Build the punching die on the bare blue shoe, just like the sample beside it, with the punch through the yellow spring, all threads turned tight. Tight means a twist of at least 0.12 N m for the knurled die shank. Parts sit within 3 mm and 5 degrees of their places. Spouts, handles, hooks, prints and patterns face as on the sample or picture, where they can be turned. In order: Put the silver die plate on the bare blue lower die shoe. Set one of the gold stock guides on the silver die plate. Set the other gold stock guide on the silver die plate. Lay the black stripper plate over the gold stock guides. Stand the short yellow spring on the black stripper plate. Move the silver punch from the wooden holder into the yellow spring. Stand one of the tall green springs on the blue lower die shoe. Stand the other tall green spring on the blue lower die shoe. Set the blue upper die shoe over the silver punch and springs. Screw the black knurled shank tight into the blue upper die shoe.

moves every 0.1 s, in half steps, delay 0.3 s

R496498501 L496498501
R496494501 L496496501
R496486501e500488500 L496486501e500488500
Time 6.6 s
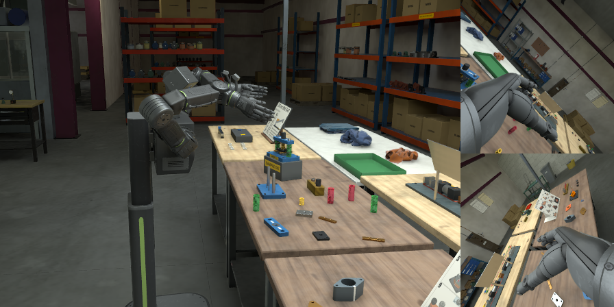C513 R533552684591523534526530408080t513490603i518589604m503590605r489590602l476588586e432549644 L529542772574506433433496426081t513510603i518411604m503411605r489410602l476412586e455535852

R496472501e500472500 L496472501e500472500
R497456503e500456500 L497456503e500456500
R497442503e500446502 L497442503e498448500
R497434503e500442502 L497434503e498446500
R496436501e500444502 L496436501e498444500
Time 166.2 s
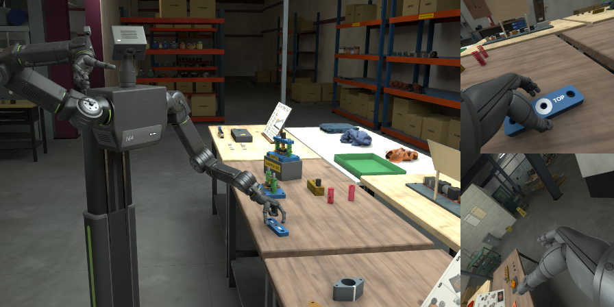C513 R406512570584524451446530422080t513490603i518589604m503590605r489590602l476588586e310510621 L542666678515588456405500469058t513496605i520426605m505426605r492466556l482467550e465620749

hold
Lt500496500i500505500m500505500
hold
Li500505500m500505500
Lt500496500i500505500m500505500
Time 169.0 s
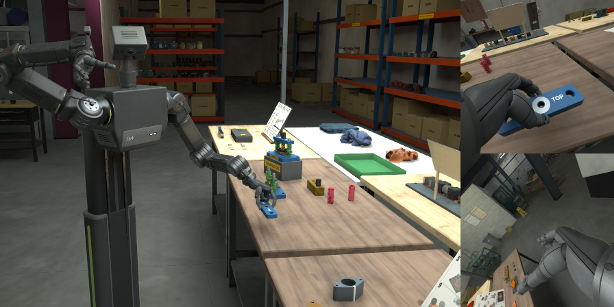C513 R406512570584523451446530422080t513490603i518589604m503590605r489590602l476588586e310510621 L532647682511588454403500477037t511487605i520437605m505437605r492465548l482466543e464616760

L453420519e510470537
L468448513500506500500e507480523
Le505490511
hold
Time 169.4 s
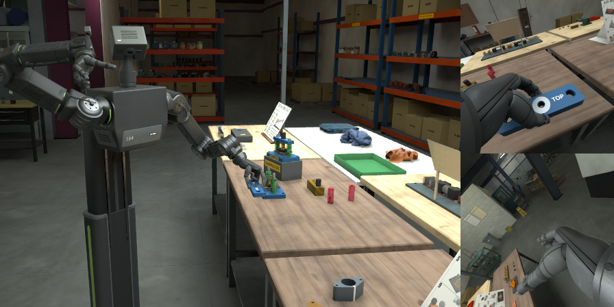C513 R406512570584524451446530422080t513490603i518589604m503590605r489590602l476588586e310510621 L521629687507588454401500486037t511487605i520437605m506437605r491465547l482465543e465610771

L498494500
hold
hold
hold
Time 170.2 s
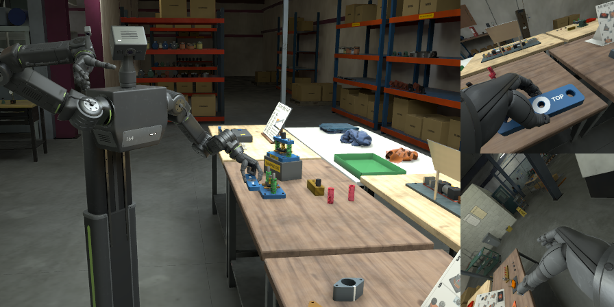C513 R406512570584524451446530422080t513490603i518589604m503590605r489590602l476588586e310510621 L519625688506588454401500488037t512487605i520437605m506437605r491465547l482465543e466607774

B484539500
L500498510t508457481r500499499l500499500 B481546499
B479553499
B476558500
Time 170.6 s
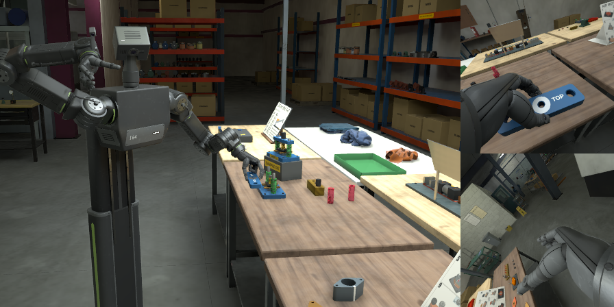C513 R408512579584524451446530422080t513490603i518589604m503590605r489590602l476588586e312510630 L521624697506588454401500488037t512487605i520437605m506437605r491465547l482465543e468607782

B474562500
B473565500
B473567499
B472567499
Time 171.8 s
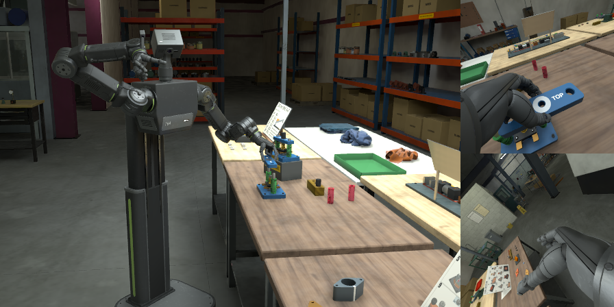C513 R432512661584524450445530422080t513490603i518589604m503590605r489590602l476588586e336510712 L545625778505588453401500488037t514486605i520437605m506437605r491464547l482465543e492608864

B492519499
B496510500
hold
L497494497
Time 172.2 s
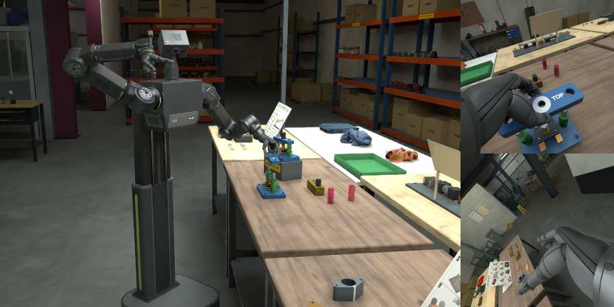C513 R435512673584523450445530422080t513490603i518589604m503590605r489590602l476588586e339510723 L548625790506588453401500489037t514486605i520437605m506437605r491464547l482465543e495608875

hold
hold
hold
L497496507
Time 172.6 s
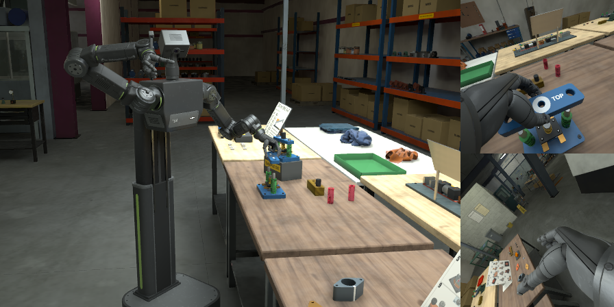C513 R435512673584524451445530422080t513490603i518589604m503590605r489590602l476588586e340510725 L548625791506588454401500489037t513486605i520437605m506437605r491464547l482465543e496608877

L495506505
L495520503
L493538504
L491550504
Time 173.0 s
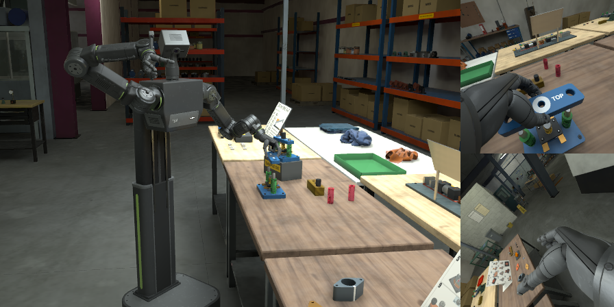C513 R435512674584524450445530422080t513490603i518589604m503590605r489590602l476588586e340510725 L549625791506588453401500488037t513486605i520437605m506437605r491464547l482465543e496607877

L491548506
L493536506
L497520503
hold
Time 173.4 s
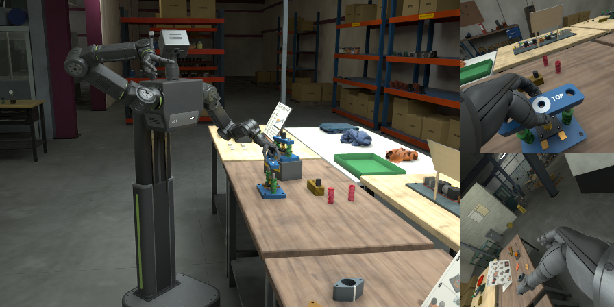C513 R435512674584524451445530422080t513490603i518589604m503590605r489590602l476588586e340510725 L548632792505588454401500488037t513486605i520437605m506437605r491464547l482465543e493609878

hold
hold
L497494503
hold
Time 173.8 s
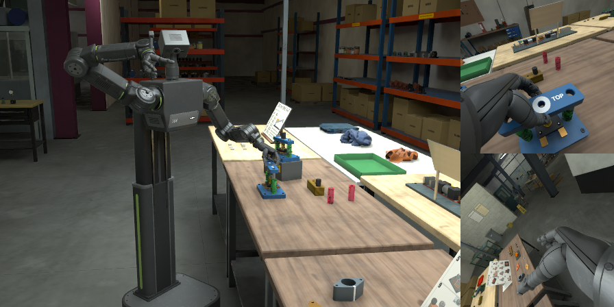C513 R435512674584524451445530422080t513490603i518589604m503590605r489590602l476588586e340510725 L548636792506588454401500488037t513486605i520437605m506437605r491464547l482465543e490610878

L497496503498500500500
L498500502494500499500
L498504502492500500500
L499508504
L498508502
L498510502
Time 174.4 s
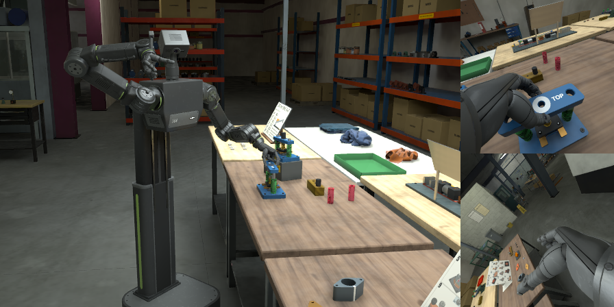C513 R435512674584524451445530422080t513490603i518589604m503590605r489590602l476588586e340510725 L548636792505588453401500489037t513486605i520437605m506437605r491464547l482465543e490610878

L497510503
L497510503
L497510503
L498510502
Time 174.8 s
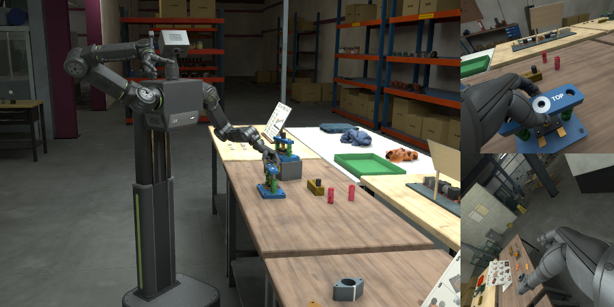C513 R435512674584524451445530422080t513490603i518589604m503590605r489590602l476588586e340510725 L548639792505587450401500489037t513486605i520437605m506437605r491464547l482465543e488610879

L498510502e498500500
L498508502e498500500
L496508501e498500500
L496508501e496502501
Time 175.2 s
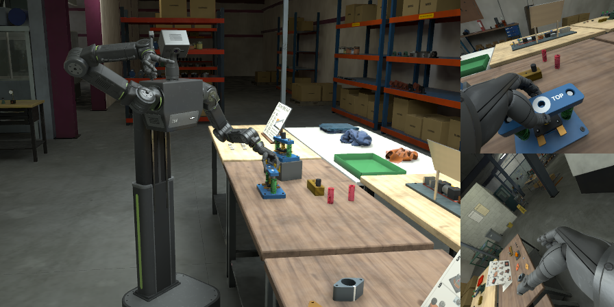C513 R435512674584524451445530422080t513490603i518589604m503590605r489590602l476588586e340510725 L548641792506587450401500488037t513486605i520437605m506437605r491464547l482465543e487611879

L496508501e496502501
L498508502e496502501
Le498500500
hold
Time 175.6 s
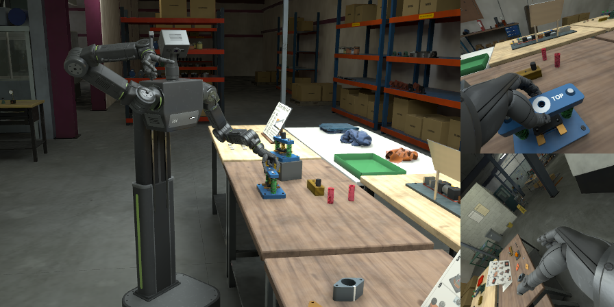C513 R435512674584524451445530422080t513490603i518589604m503590605r489590602l476588586e340510725 L548643792505587450401500488037t513486605i520437605m506437605r491464547l482465543e487611879

hold
hold
hold
hold
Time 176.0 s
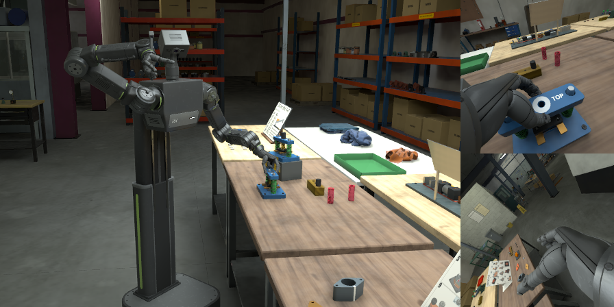C513 R435512674584524451445530422080t513490603i518589604m503590605r489590602l476588586e340510725 L548645792506587450401500488037t513486605i520437605m506437605r491464547l482465543e486612878

hold
L496496501
hold
hold
L498496500498500500500
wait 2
L498498500t505464487i499518495m498518494
Lt502485498i500507499m499507499
Lt500501500i500499500m501500500
Lt500501500m501499500
Lt500501500i499498500m501499500
Lt500501500i500498500m500498500
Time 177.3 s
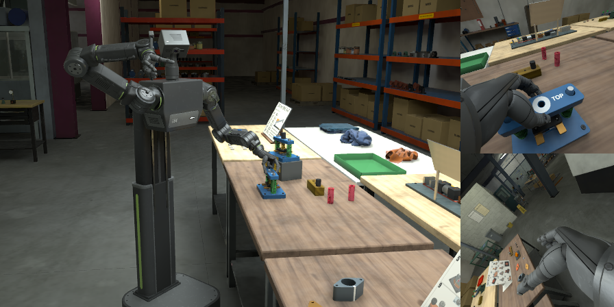C513 R435512674584524451445530422080t513490603i518589604m503590605r489590602l476588586e340510725 L548645792506586450401500488039t513487605i520436605m505436606r491464547l482465543e486612878

Lt500504499i500495500m500496499r500500501l500500501
Lt500508499i500491500m499489499r500501503l500502502
Lt500505500i500493500m499492500l501503503
Lt500502500i500498500m499497500r500502505l500501503
Lt500499500i500502500m500503500r500500503l500500502
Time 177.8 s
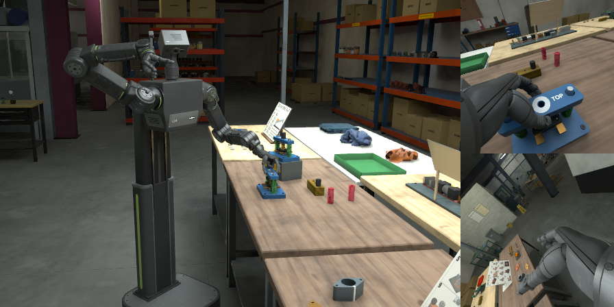C513 R435512674584523450445530422080t513490603i518589604m503590605r489590602l476588586e340510725 L548645792505586450401499488045t513490605i520432605m506433605r491464547l481465543e486612878

Lm500503500r500500503l500500501
L498498500t500499500r500500503l501500501
L498484500502504502500r500500502l501500501
L500468500507508503500r500500502l500500501
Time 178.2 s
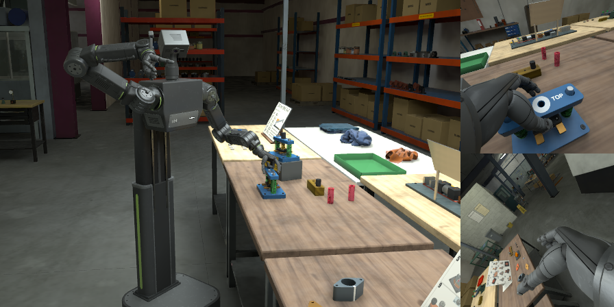C513 R435512674584523451445530422080t513490603i518589604m503590605r489590602l476588586e340510725 L548645792505586450401499488055t512495604i520427605m505426605r491466552l481467546e486612878

L514448499513518505500l500500501
L532440497520528508500l500500501e592448506
L564452492525536509500r500501501l500500501e611440493
L594474489526538508500l500500501
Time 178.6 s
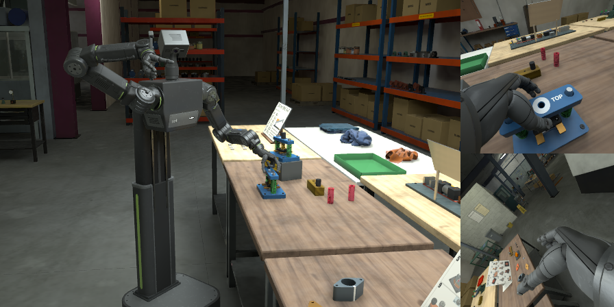C513 R435512674584523451445530422080t513490603i518589604m503590605r489590602l476588586e340510725 L547643792504587451400499490053t512494604i520428605m505428605r492466554l482467548e488611879

L621496489528538508500
L635508488528540506500l501500501
L639516487530540506500
L638520485530540504500
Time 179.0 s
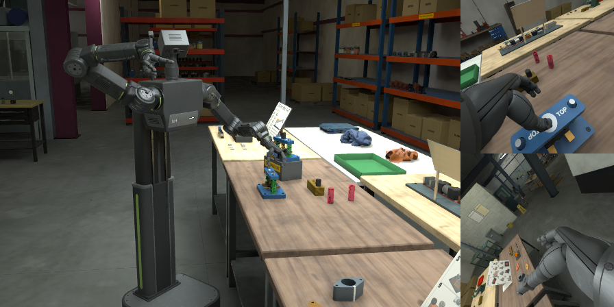C513 R435512674584523451445530422080t513490603i518589604m503590605r489590602l476588586e340510725 L556636791492592463400495508053t512494604i520428605m505428605r492466556l482467549e504602878

L638522483529540500500
L636524484528540498500
L626528484528538496500
L608532486527534494500
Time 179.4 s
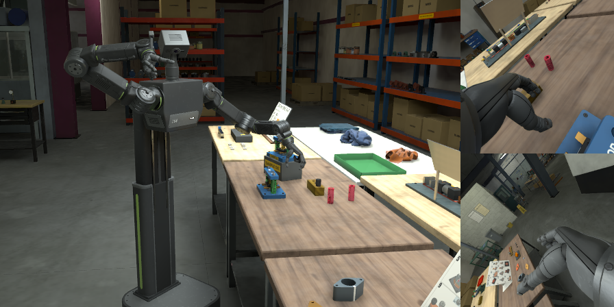C513 R435512674584524450445530422080t513490603i518589604m503590605r489590602l476588586e340510725 L578638789482597482405487529053t512494604i520428605m505428605r492467556l482467550e519597864

L577532489521528495500
L545528492517520494500
L520520496
hold
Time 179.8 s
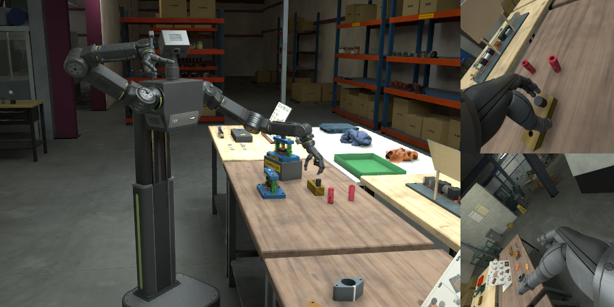C513 R435512674584524450445530422080t513490603i518589604m503590605r489590602l476588586e340510725 L600643787480598502414481547053t512494604i520428605m505428605r492467556l482467550e529592843

L500504500502502498500
hold
L498500500
hold
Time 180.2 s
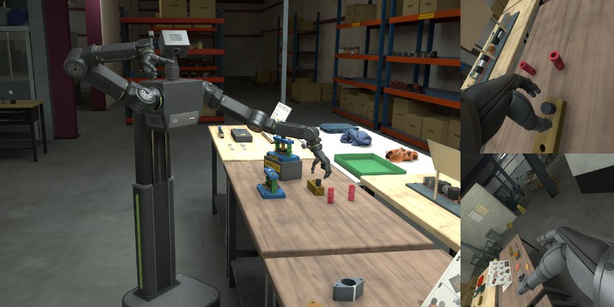C513 R435512674584524450445530422080t513490603i518589604m503590605r489590602l476588586e340511726 L606647786483598511418479553053t512494604i520428605m505428605r492467556l482467550e532589832

L498502500t500494500i500504500m500505500
L497510503
L497520505t500494500i500505500m500505500
L495532505t500496500i500502500m500502500
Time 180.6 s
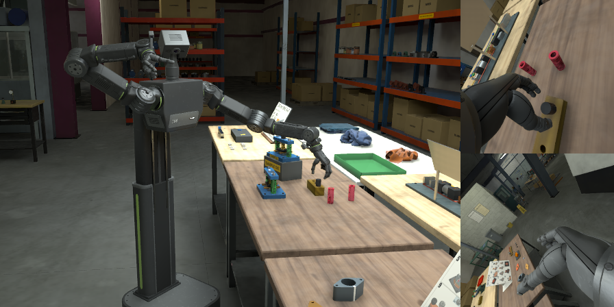C513 R435512674584524450445530422080t513490603i518589604m503590605r489590602l476588586e340510726 L607647786483598511418480553053t512494604i520428605m505428605r492467556l482467550e532589832

L497536505500498500500t501484498i500508499m500508498r500500498l500500499
L497534505t500498500i500502500m500502500r500500499l500501500
L497524505t500503500m500499500
L497512503m500497501l500500501
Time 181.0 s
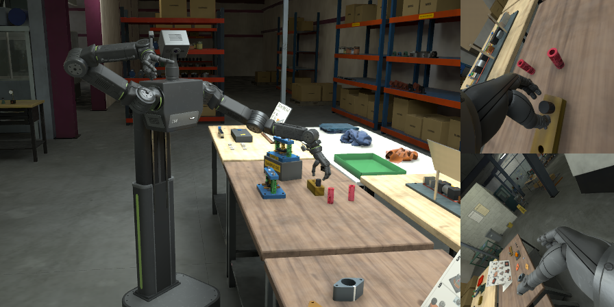C513 R435512674584524451445530422080t513490603i518589604m503590605r489590602l476588586e340510726 L606650786483598511418480553042t513487604i520433606m505434605r492467556l482467550e532589831

hold
Li500499500
hold
hold
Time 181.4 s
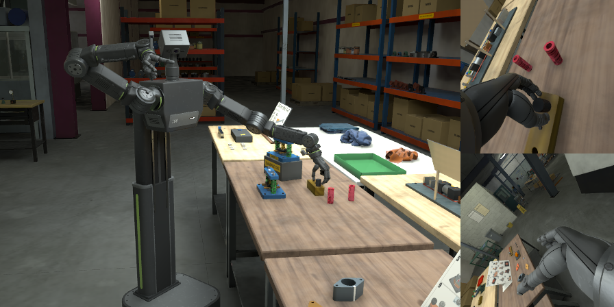C513 R435512674584524451445530422080t513490603i518589604m503590605r489590602l476588586e340510726 L606655787483598511417479553038t513485604i520435605m505435605r492467555l482467550e531590829

Lt500495500i500505500m500505500
hold
Li500505500m500505500
Lt500496500i500506500m500505500
Li500505500m500505500
Lt500497500i500506500m500505500
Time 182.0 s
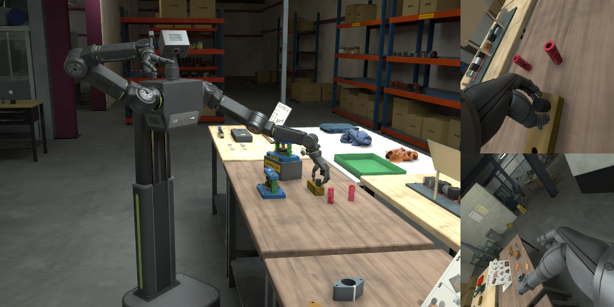C513 R435512674584524451445530422080t513490603i518589604m503590605r489590602l476588586e340510726 L606655787483598511417480553033t513484604i520438606m505438605r492467555l482467550e531590829

Lt500497500i500506500m500505500
Lt500499500i500506500m500505500
Lt500494499i500503499m500503499
Lt501486496i499506497m500505497r500499498l500500498
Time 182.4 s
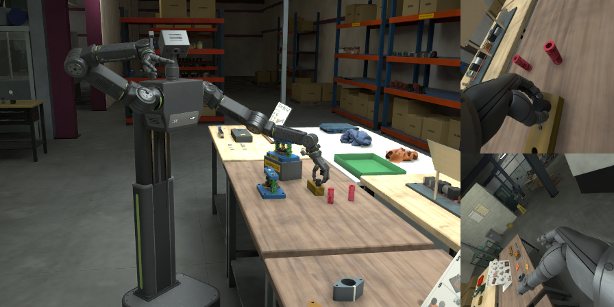C513 R435512674584524451445530422080t513490603i518589604m503590605r489590602l476588586e340510726 L606655787483598511417480553024t513480604i520444606m505444605r492467555l482467550e531590829

Lt502478493i498509496m499508495r500500497
Lt502480494l501500498
L498494500t502481494i498511497m499511496r500500498l501499498
L496484501t502484496i499510497m500510497r500500498
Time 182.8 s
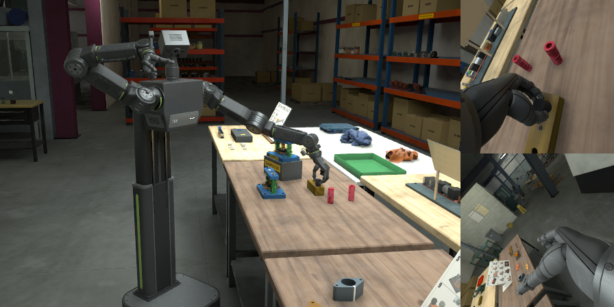C513 R435512674584524451445530422080t513490603i518589604m503590605r489590602l476588586e340510726 L606655787483598511417480553021t513479604i520447605m506446605r492466555l482467550e531590829

L487468499500504500500t501488497i499508498m500508497r500500498l500500498
L467454499500510500500t501487497r500500498l500500498
L438444496500518502500r500500498
L406442492500526502500t501484496i498509498m500508497r500500498l500500498
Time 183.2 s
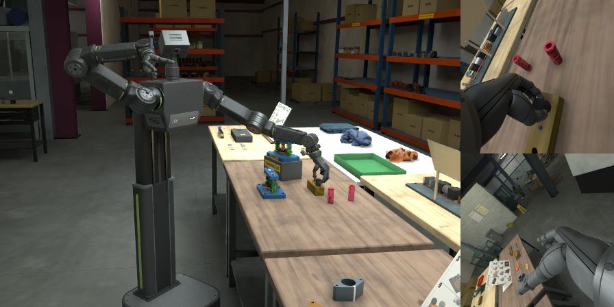C513 R435512674584524451445530422080t513490603i518589604m503590605r489590602l476588586e340510726 L606654787483598511417480553019t513478604i520447605m505445605r492466551l482466547e531590831

L381442490500532502500t502482495i498510497m500509497r500499498
L364446487500536502500t502480494i498511496m500510496l500499498
L358448487500540502500e481490590
L356448487498540502500r500499499e492470582
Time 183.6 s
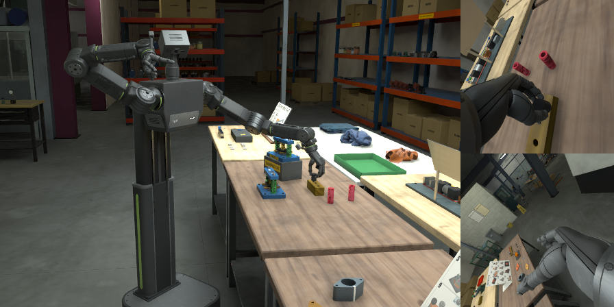C513 R435512674584524451445530422080t513490603i518589604m503590605r489590602l476588586e340511726 L598646786484598513422480559019t513478604i520447606m505446605r492466549l482466545e529593841

L359452491500540502500e501452576
L362456496501538504500e500454566
L375468508501532504500e495462559
L393484526499524504500
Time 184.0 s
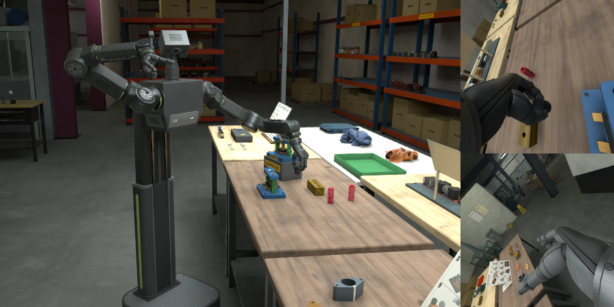C513 R435512674584524450445530422080t513490603i518589604m503590605r489590602l476588586e340510725 L576637784488598516437480575019t513478604i520447605m505446605r492465548l482465543e526593857

L419498539499516504500
L446508543
L469508534500504502500
L486506520
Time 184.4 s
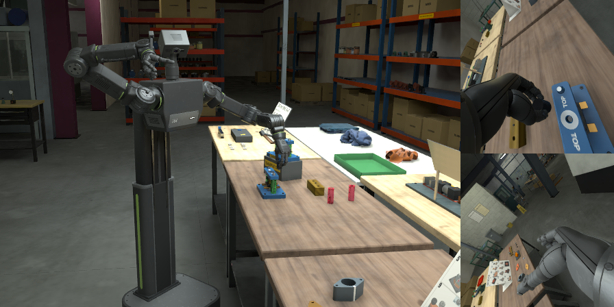C513 R435512674584524450445530422080t513490603i518589604m503590605r489590602l476588586e340510725 L555632785491598519452479585019t513478604i520447605m505446605r492465547l482465543e525586868

hold
hold
hold
hold
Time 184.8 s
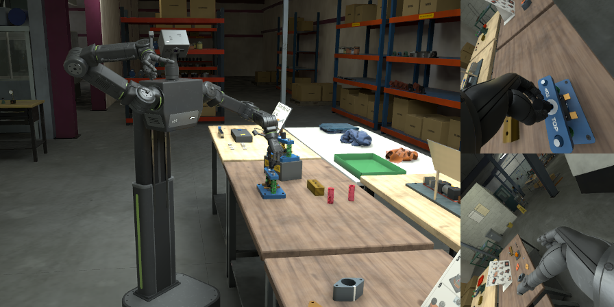C513 R435512674584524451445530422080t513490603i518589604m503590605r489590602l476588586e340510725 L548633791491598519455479587019t513478604i520447605m505446605r492465547l482465543e523582875

L497498503
L497500503496500499500
L494504501493500495500
L494508501491500496500
